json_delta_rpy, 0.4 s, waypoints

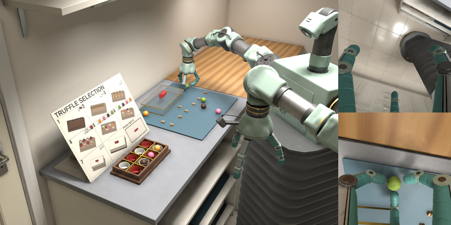R 105 -828 870, 0 0 -100, -30 95 0, 37, tips 0 -26 132, 23 13 132, -23 13 132. L 409 191 1158, 0 0 -100, 0 -100 0, 142, tips 0 82 147, 71 -41 147, -71 -41 147. Base. Camera 946 860 1786, -34 -79 -50, -92 40 0

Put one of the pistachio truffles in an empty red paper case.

{"right": {"position": {"x": -0.6, "y": 0.0, "z": -0.3}, "rotation": {"roll": 0.0, "pitch": 0.0, "yaw": 0.1}, "grip": 0.19, "thumb": {"thumb_x": 0.0, "thumb_y": 6.1, "thumb_z": 0.0}, "index": {"index_x": -4.0, "index_y": -2.0, "index_z": 0.0}, "middle": {"middle_x": 4.0, "middle_y": -2.0, "middle_z": 0.0}}, "left": {"position": {"x": -0.4, "y": 0.6, "z": 0.1}}, "base": {"forward": 0.1, "left": 0.1, "turn_left": 0.0}}
